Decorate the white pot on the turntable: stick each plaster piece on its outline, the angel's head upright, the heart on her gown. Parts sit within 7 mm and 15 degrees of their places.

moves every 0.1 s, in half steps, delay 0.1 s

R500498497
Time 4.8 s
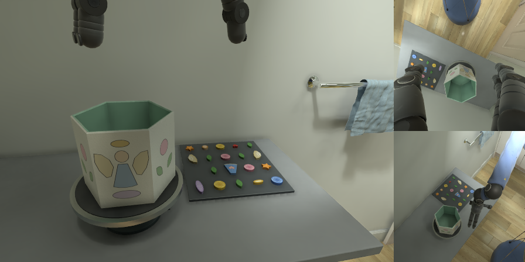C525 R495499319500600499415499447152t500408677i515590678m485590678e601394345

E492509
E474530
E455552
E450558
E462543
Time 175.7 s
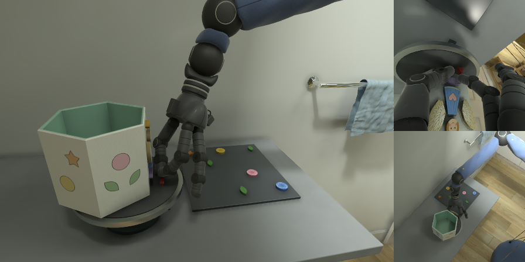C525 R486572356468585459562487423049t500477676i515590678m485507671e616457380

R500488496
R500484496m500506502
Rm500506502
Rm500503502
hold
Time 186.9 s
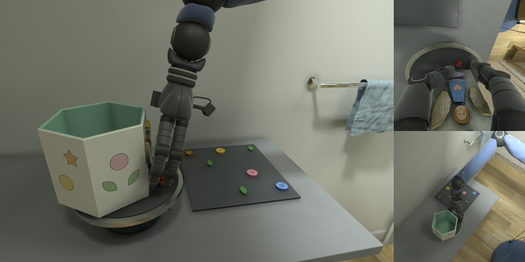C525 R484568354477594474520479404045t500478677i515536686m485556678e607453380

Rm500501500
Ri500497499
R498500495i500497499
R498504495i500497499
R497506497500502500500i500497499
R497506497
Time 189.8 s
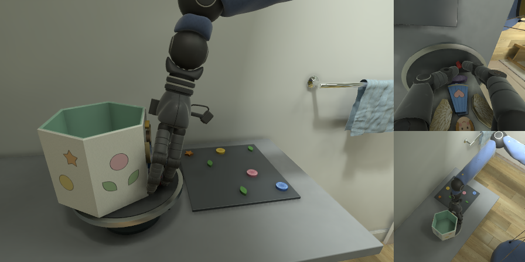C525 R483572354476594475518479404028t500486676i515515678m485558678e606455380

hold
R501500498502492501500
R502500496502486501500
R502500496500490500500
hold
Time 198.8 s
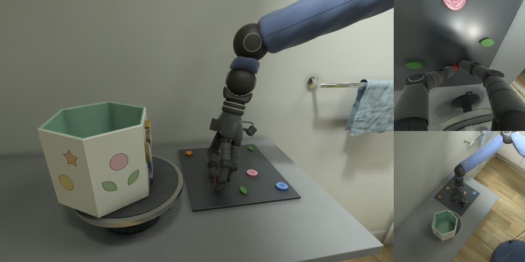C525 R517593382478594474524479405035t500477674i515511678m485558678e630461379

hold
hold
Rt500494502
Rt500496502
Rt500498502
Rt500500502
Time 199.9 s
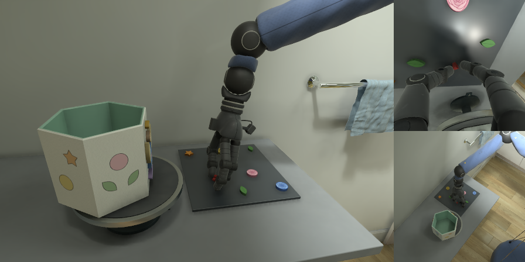C525 R517592382481596477527483405036t500476677i515511678m485558678e627459379

R500502496526478481500t500492501
R502502496525480483500t500493500
R502502496522484486500t500497499
R502502496516488489500t500502498
Rt500507498
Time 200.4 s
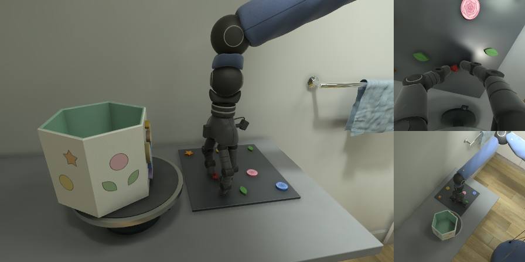C525 R518594382497600497542498409043t500469677i515511678m485558678e615453380

R500496496503498497500t500509498
Rt500506500
Rt500503501
R499498497t500498501
Rt500497501
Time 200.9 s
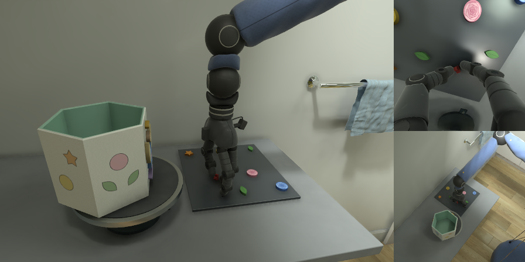C525 R518594382500600500545500411034t500477675i515511678m485558678e612452380

hold
Rt500498500
Rt500497500
Rt500497500
Rt500497501
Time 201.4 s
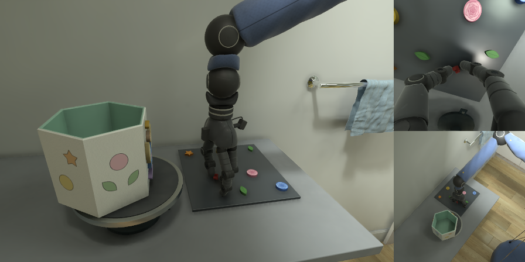C525 R518594382500600500545500411038t500474676i515511678m485558678e612452380

hold
Rt500500501
Rt500503501
Rt500492500
Rt500490502
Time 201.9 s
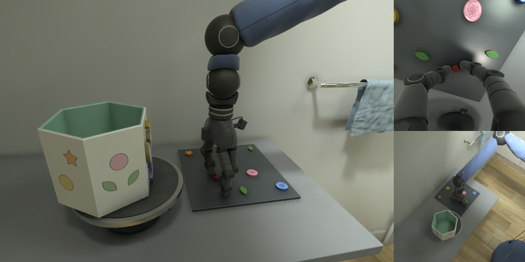C525 R518594382500600500545500410040t500472677i515511678m485558678e612452380

hold
Rt500490501
Rt500490501
Rt500490501
Rt500490500
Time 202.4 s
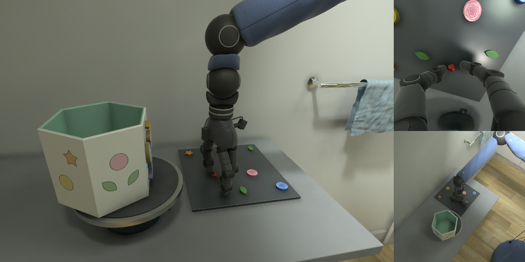C525 R518594382500600500545500410053t500459679i515511678m485558678e612452380

Rt500490500
Rt500490500
Rt500490500
Rt500491499
hold
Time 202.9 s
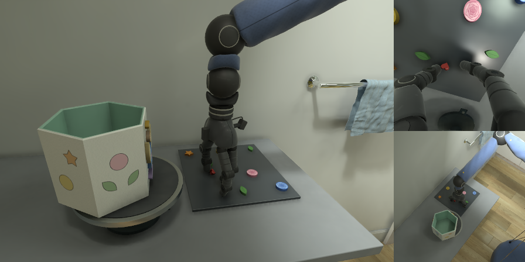C525 R518594382500600500545500410067t500445679i515511678m485558678e612452380

Rt500497498
Rt500499497m500501500
Rt500499497
Rt500497498
Rt500493499
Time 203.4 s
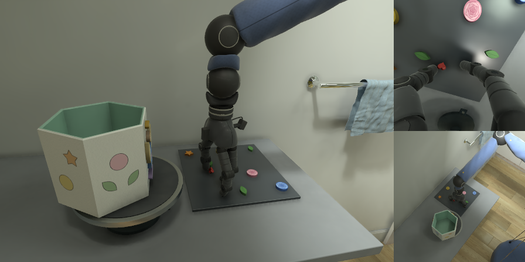C525 R518594382500600500545500410073t500439676i515511678m485558678e612452380

Rt500495500
Rt500499501
Rt500504502
Rt500504502
Rt500504502
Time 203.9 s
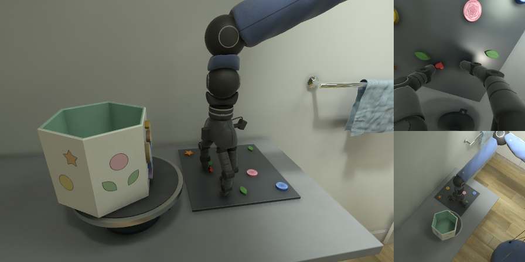C525 R518594382500600500545500410077t500435676i515511678m485559678e612452380

hold
Rt500500501
Rt500497499
Rt500495498
Rt500497498
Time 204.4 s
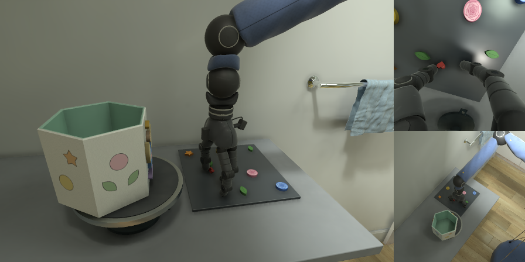C525 R518594382500600500545500411074t500438678i515511678m485559678e612452380

Rt500497498
Rt500499498
Rt500500499
Rt500502501
Rt500504502
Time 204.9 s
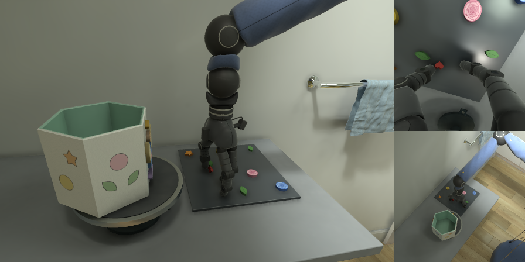C525 R518594382500600500545500410078t500434675i515511678m485559678e612452380

Rt500504502
Rt500504502
Rt500503502
Rt500500501
Rt500497500
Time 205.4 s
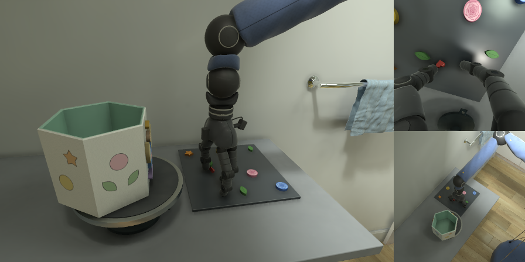C525 R518594382500600500545500411073t500439678i515511678m485559678e612452380

Rt500494498
Rt500496498
Rt500498498
Rt500499498
Rt500500499
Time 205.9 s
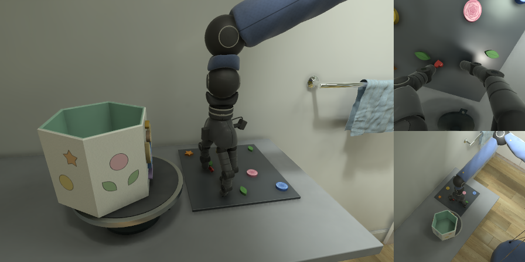C525 R518594382500600500545500410077t500435676i515511678m485559678e612452380

Rt500501500
Rt500502502
Rt500504502
Rt500504502
Rt500503502
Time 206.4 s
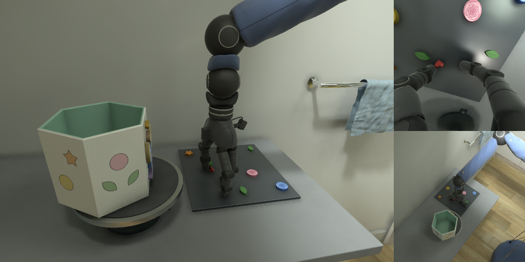C525 R518594382500600500545500411076t500436677i515511678m485559678e612452380

Rt500500501
Rt500497500
Rt500495498
Rt500497498
Rt500499497
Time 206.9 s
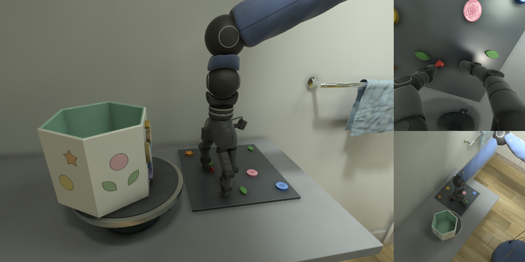C525 R518594382500600500545500410076t500436678i515511678m485559678e612452380

Rt500500498
hold
Rt500500501
Rt500504502
hold
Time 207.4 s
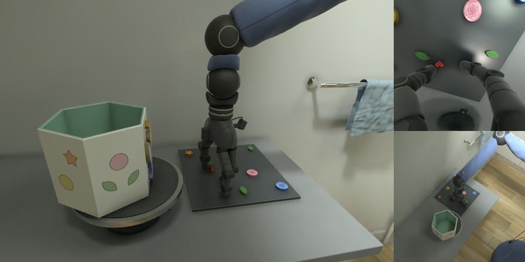C525 R518594382500600500545500410077t500435675i515511678m485559678e612452380

Rt500504502
Rt500503502
Rt500500501
Rt500496500
Rt500493498
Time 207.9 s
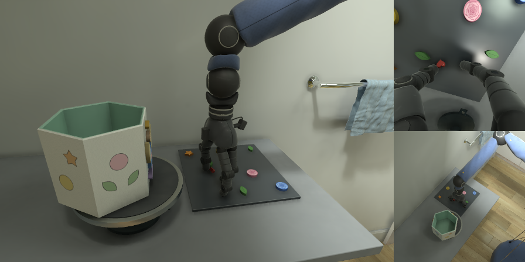C525 R518594382500600500545500411072t500440678i515511678m485559678e612452380

hold
Rt500496498
Rt500498498
Rt500500499
Rt500503500
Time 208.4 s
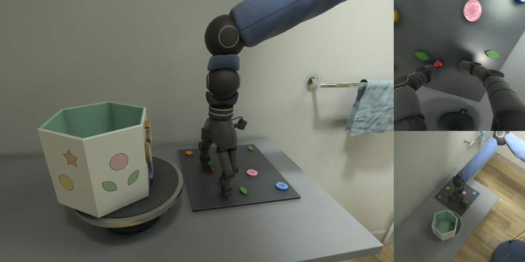C525 R518594382500600500545500410079t500433676i515511678m485559678e612452380

Rt500505502
hold
Rt500504502
Rt500503502
Rt500501501
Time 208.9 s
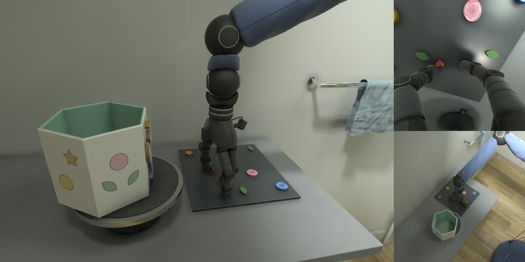C525 R518594382500600500545500411074t500438677i515511678m485559678e612452380

Rt500497500
Rt500494498
Rt500495498
Rt500497498
Rt500499498
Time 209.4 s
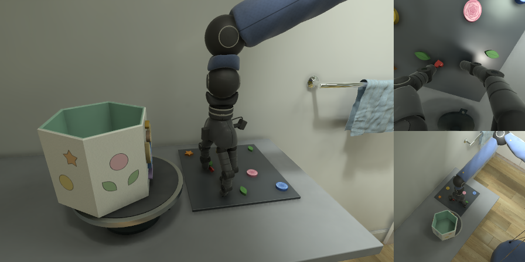C525 R518594382500600500545500410077t500434677i515511678m485559678e612452380

Rt500501499
Rt500503500
Rt500504502
Rt500504502
Rt500504502
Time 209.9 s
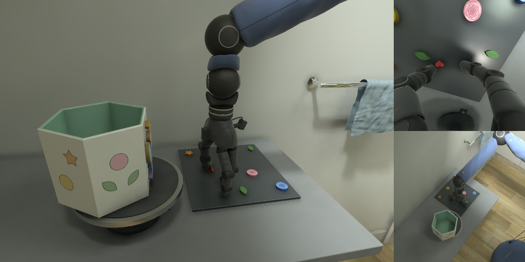C525 R518594382500600500545500410076t500436676i515511678m485559678e612452380

Rt500503502
Rt500500501
Rt500496500
Rt500493498
Rt500495498
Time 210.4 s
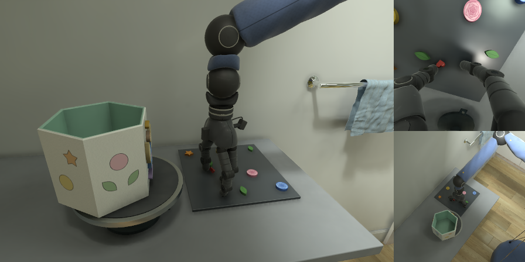C525 R518594382500600500545500410073t500439678i515511678m485559678e612452380

Rt500497498
Rt500499498
Rt500501499
Rt500494499
Rt500504502
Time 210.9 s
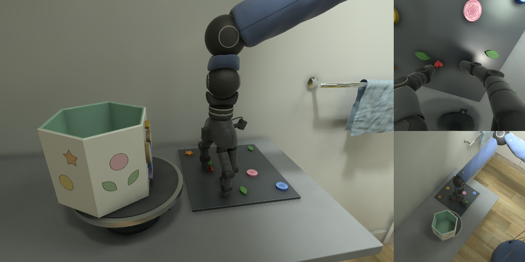C525 R518594382500600500545500410078t500434675i515511678m485559678e612452380

Rt500504502
Rt500504502
Rt500504502
Rt500504502
Rt500504502
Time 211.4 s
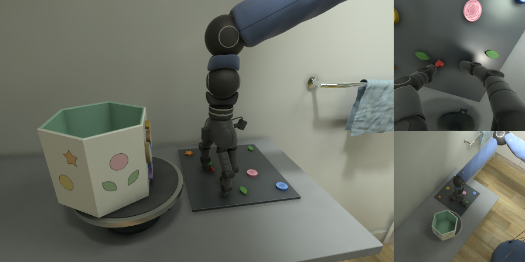C525 R518594382500600500545500411075t500437677i515511678m485559678e612452380

Rt500504502
Rt500501501
Rt500497500
Rt500492499
Rt500490499
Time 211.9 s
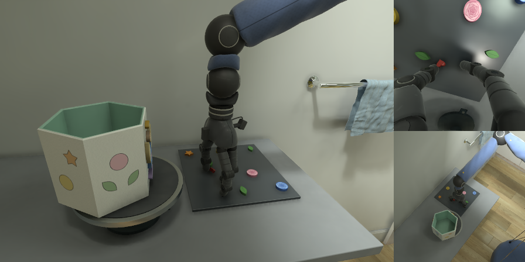C525 R518594382500600500545500410072t500440680i515511678m485559678e612452380

Rt500490498
Rt500491498
hold
Rt500499501
Rt500504502
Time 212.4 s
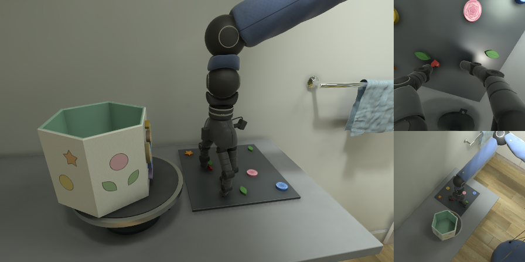C525 R518594382500600500545500410086t500426677i515511678m485559678e612452380

hold
Rt500505502
Rt500504502
Rt500502501
Rt500498500
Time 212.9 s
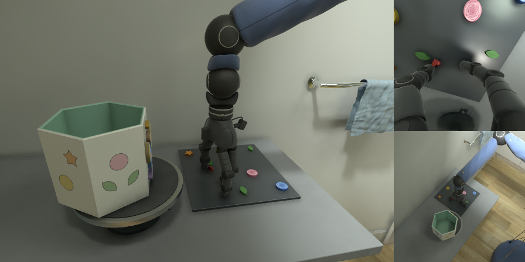C525 R518594382500600500545500411081t500431680i515511678m485559678e612452380

Rt500493499
Rt500487497
R501496498t500485496
R501494498t500485495
Rt500490497
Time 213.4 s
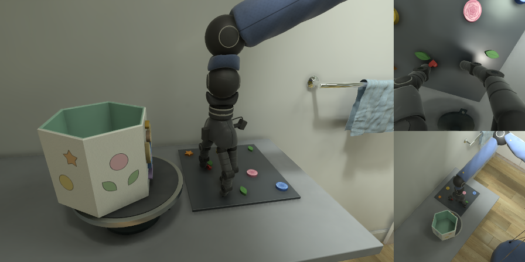C525 R518594382500600500545500410093t500419678i515511678m485559678e612452380

Rt500497500
Rt500506504
Rt500508505
Rt500508504
R499496497t500504502
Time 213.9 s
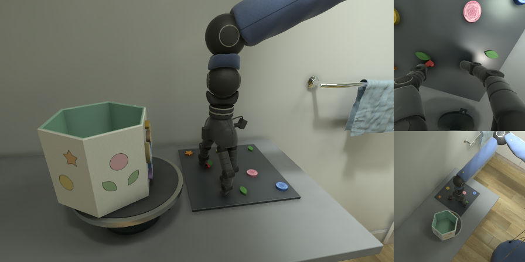C525 R518593382500600500545500411096t500416679i515511678m485559678e612452380

Rt500495499
Rt500487495
Rt500482492
Rt500482491
Rt500483491
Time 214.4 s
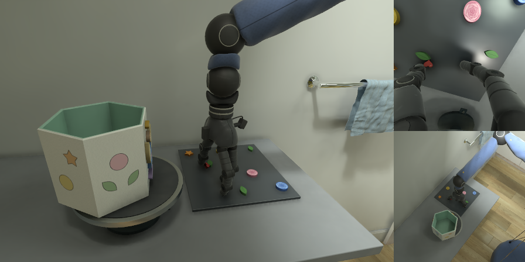C525 R518593382500600500545500410105t500407676i515511678m485559678e612452380

hold
Rt500496498
Rt500502502
Rt500507505
Rt500508505
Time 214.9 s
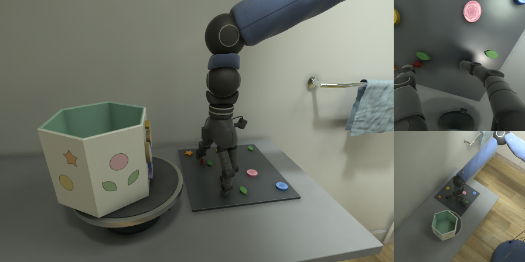C525 R518593382500600500545500410120t500392668i515511678m485559678e612452380

Rt500510506
Rt500509505
hold
hold
hold
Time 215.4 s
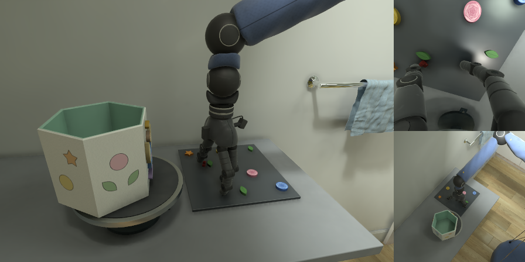C525 R518593382500600501545501411109t500403675i515511678m485559678e612452380

Rt500503501
R496498498
R488498501t500502501
R482498505
R480496506
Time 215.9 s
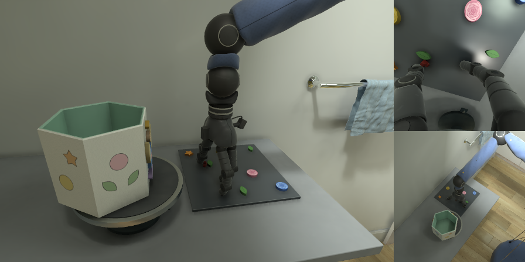C525 R517593383500600500545500410106t500406676i515511678m485559678e611452380

R480496506
R481494505
R483496503
hold
hold
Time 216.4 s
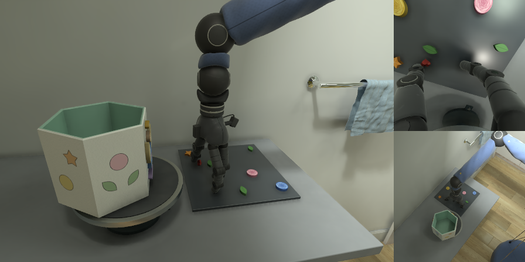C525 R512593385500600500545500410106t500406677i515511678m485559678e606453380

hold
Rt500497498i500489495
R499496497t500497497i500487494
Rt500497497i500487494
Rt500497497i500490494
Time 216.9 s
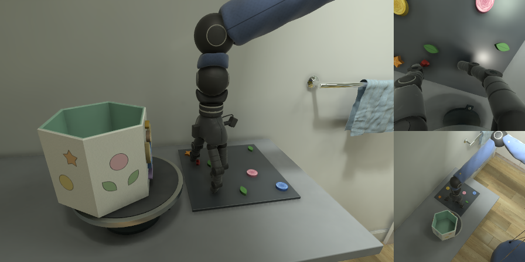C525 R512593385500600500545500410103t500405675i515502674m485559678e606453380

Rt500497497i500493495
Rt500498497i500495496
Rt500501498i500497496
Rt500508502i500497496
Rt500518506i500498496
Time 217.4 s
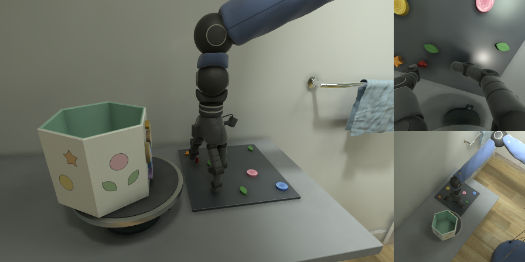C525 R512593385500600500545500411100t500402671i515491667m485559678e606453380

Rt500523507i500498496
Rt500524506i500498496
Rt500524504i500497496
Rt500519501i500497496
Rt500509498i500498496
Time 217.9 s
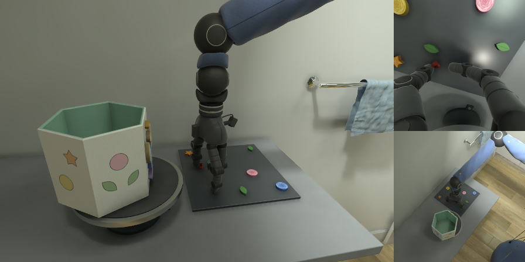C525 R512593385500600500545500411067t500433680i515487660m485559678e606453380

Rt500501496i500498496
Rt500495497i500498496
Rt500494499i500498496
Rt500495500i500499496
Ri500499496
